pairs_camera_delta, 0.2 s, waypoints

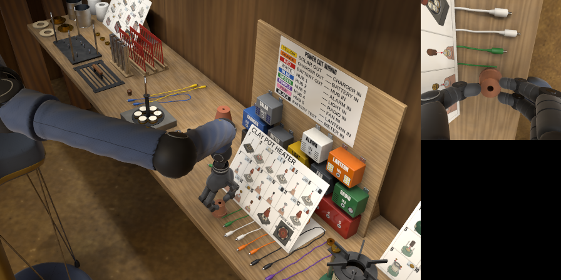R 35 246 1901, -1 78 63, -82 35 -45, 31, tips 0 -30 158, 15 24 161, -15 24 160. Base. Camera 1439, 1 -78 -63

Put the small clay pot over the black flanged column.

position x=+0 y=-8 z=-6 rotation rx=-0.2 ry=-0.1 rz=+0.2 grip=-14 thumb thumb_x=+0 thumb_y=+5 thumb_z=-2 index index_x=+0 index_y=-6 index_z=-3 middle middle_x=+0 middle_y=-5 middle_z=-2 | base forward=+0 left=+0 turn_left=+0.0
